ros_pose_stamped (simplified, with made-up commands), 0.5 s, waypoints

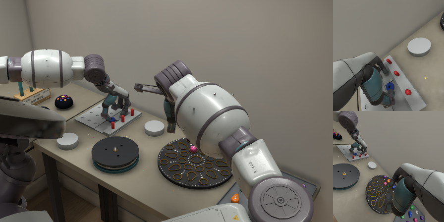R 679 96 236, 0 -1 -100, 78 62 -1, 13, tips 24 35 133, 26 82 135, 9 54 93. L 710 531 24, -18 -4 -98, -96 -21 19, 38, tips 22 -18 143, 23 -98 144, 9 -55 92. Camera 20 -719 962, 51 67 -54, 80 -60 2
right_pose: {position: {x: 0.6788, y: 0.0963, z: 0.2361}, orientation: {x: 0.435, y: 0.900, z: -0.005, w: 0.002}}
right_gripper: {position: 0.0128}
right_thumb: {thumb_x: 0.0244, thumb_y: 0.0347, thumb_z: 0.1334}
right_index: {index_x: 0.0259, index_y: 0.0816, index_z: 0.1354}
right_middle: {middle_x: 0.0089, middle_y: 0.0542, middle_z: 0.0931}
left_pose: {position: {x: 0.7104, y: 0.5306, z: 0.0243}, orientation: {x: 0.775, y: -0.624, z: -0.058, w: 0.075}}
left_gripper: {position: 0.0378}
left_thumb: {thumb_x: 0.0222, thumb_y: -0.0180, thumb_z: 0.1432}
left_index: {index_x: 0.0226, index_y: -0.0977, index_z: 0.1442}
left_middle: {middle_x: 0.0089, middle_y: -0.0547, middle_z: 0.0925}

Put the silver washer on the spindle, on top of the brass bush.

right_pose: {position: {x: 0.6792, y: 0.0967, z: 0.2357}, orientation: {x: 0.436, y: 0.900, z: -0.006, w: 0.002}}
right_thumb: {thumb_x: 0.0243, thumb_y: 0.0350, thumb_z: 0.1334}
right_index: {index_x: 0.0255, index_y: 0.0812, index_z: 0.1356}
right_middle: {middle_x: 0.0089, middle_y: 0.0549, middle_z: 0.0926}
left_pose: {position: {x: 0.7351, y: 0.5314, z: 0.0231}, orientation: {x: 0.775, y: -0.624, z: -0.060, w: 0.077}}
left_gripper: {position: 0.0385}
left_thumb: {thumb_x: 0.0221, thumb_y: -0.0180, thumb_z: 0.1430}
left_index: {index_x: 0.0216, index_y: -0.1000, index_z: 0.1451}
left_middle: {middle_x: 0.0089, middle_y: -0.0548, middle_z: 0.0925}
